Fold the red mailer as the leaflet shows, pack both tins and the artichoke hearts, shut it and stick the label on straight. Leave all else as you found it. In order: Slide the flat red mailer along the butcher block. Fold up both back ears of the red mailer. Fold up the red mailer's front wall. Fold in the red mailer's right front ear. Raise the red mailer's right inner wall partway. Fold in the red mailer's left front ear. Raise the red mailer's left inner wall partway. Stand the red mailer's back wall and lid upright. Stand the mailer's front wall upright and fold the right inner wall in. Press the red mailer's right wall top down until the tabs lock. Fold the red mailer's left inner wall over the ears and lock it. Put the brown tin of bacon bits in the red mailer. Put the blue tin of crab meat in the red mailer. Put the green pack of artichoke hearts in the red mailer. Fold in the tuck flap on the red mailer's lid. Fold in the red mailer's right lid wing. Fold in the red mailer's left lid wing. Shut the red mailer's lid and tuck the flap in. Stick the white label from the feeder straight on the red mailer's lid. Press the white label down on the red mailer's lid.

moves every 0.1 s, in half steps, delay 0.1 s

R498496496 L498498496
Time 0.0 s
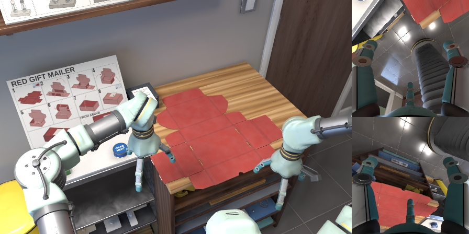C544 R576712394500600500405500470142t500418647i571541647m429541647e618609357 L472695399500600500595500530142t500582647i571459647m429459647e422638348

B500498501
B501491502
B503482504
R504500500 B505473506
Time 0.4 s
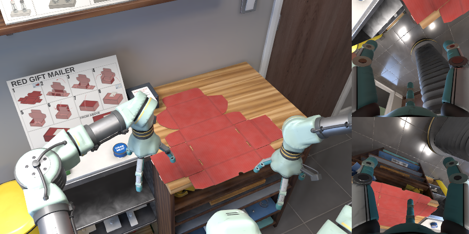C544 R576711394500600500405500469142t500418647i571541647m429541647e619609358 L472695399500600500595500530142t500582647i571459647m429459647e423638349

B506464508
B507455509
B508448511
B510443512
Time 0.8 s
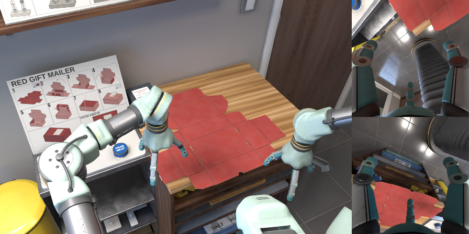C544 R588711403500600500405500467142t500418647i571541647m429541647e630609366 L483695405500600500595500533142t500582647i571459647m429459647e434638353

B511439513
B511435514
B511433515
B511432515
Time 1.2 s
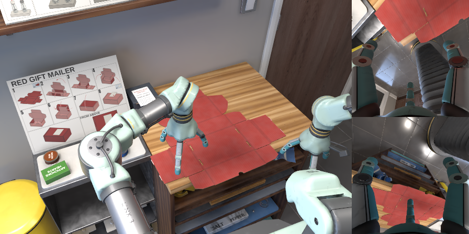C544 R605711417500600500407500464142t500418647i571541647m429541647e648609381 L501695415500600500593500536142t500582647i571459647m429459647e452638361

B511433514
B511434514
B511438513
B510443513
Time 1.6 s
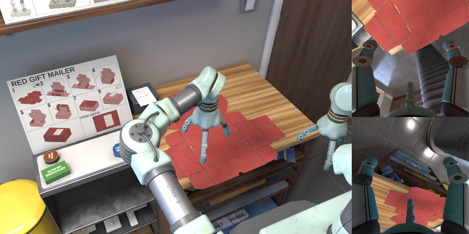C544 R624712433500600500408500460142t500418647i571541647m429541647e667609399 L520695427500600500592500540142t500582647i571459647m429459647e473638371

B508449511
B507456510
B506464508
L498496494 B505472506
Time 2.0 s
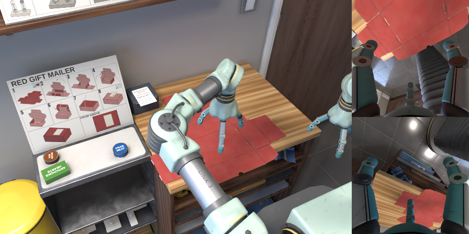C544 R637712445500600499410500457142t500418647i571541647m429541647e682609413 L533695436500600500591500542142t500582647i571459647m429459647e488638379

B503481504
B501491502
hold
hold
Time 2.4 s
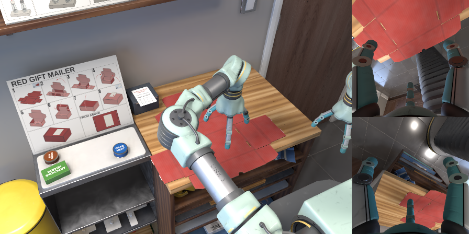C544 R641712449500600499410499456142t500418647i571541647m429541647e688609419 L538695440500600499590500543142t500582647i571459647m429459647e495638382

hold
hold
hold
hold
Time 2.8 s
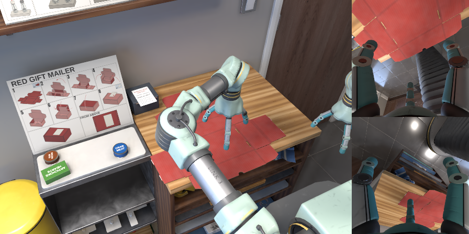C544 R641711449500600500410500456142t500418647i571541647m429541647e688609419 L537695439500600500590500543142t500582647i571459647m429459647e495638382

hold
hold
hold
hold
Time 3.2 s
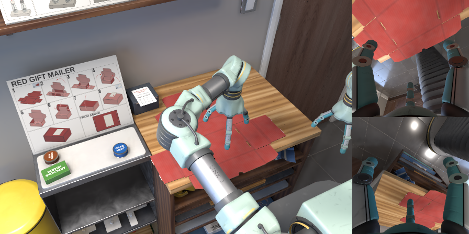C544 R641712449500600500410500457142t500418647i571541647m429541647e688609419 L537695439500600500590500543142t500582647i571459647m429459647e495638382

hold
hold
hold
R501496502503502501500
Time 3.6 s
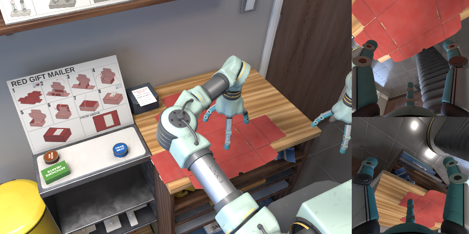C544 R641712449500600500410500456142t500418647i571541647m429541647e688609419 L537695439500600500590500543142t500582647i571459647m429459647e495638382

R501492508504504505500
R504490516508506508500
R508488523510508509500
R513486529514510512500
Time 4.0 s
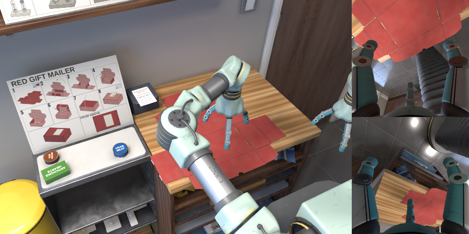C544 R641711451497600502409498459142t500418647i571541647m429541647e690610418 L537695439500600500590500543142t500582647i571459647m429459647e495638382

R513482536517514515500e532510482
R516480543519516518500e539514479
R518476549522518521500e542516476
R523474553523518523500e551526472
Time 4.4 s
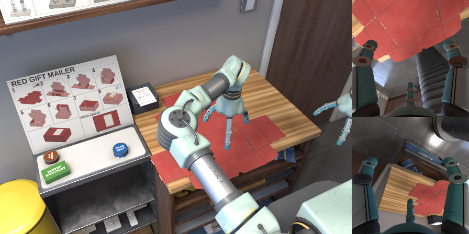C544 R644708458489599512406493466142t500418647i571541647m429541647e696611415 L537695439500600500590500543142t500582647i571459647m429459647e495638382

R524472557526520526500e555534470
R526470561528522530500e558542469
R527470564529522531500e558546469
R530468565530522535500e557558471
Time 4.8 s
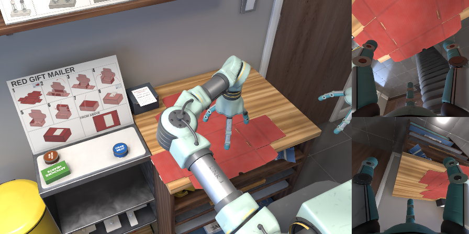C544 R647704469475592529405482476142t500418647i571541647m429541647e706616409 L537695439500600500590500543142t500582647i571459647m429459647e495638382

R527470564529520538500e557568471
R526470565530520539500e556578474
R521470565531520541500e550586479
R514470564533518542500e545594483
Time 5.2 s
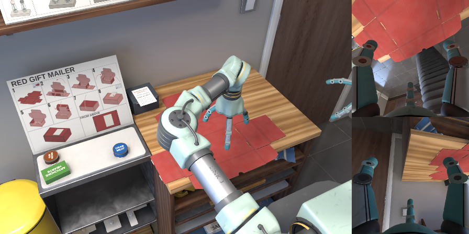C544 R652699482460578548408464483142t500418647i571541647m429541647e717627403 L537695439500600500590500543142t500582647i571459647m429459647e495638382

R505472563534516544500e537602491
R493474561532512545500e528608499
R482474560533508547500e518618507
R465472556531504548500e504622520
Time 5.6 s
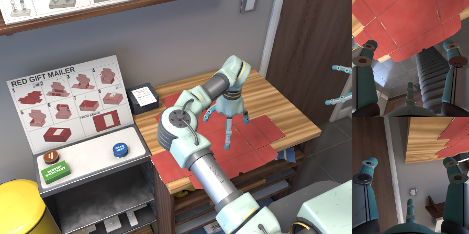C544 R652693494447555565419444482142t500418647i571541647m429541647e724643400 L537695439500600500590500543142t500582647i571459647m429459647e495638382

R447466553533500547500e492628532
R430460549533496547500e475624543
R415452545534494549500e462616553
R405442542534490549500e448598561
